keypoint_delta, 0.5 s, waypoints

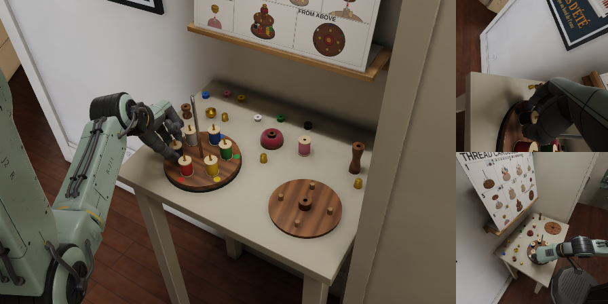R -184 746 781, 40 91 4, -9 0 100, 30, tips 19 31 148, 31 79 150, 8 81 150, -13 52 68. Camera 800, -5 70 71, 100 8 0

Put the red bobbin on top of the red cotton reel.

R501464500500500496500500505t500500500i499502500m500500500r500498511
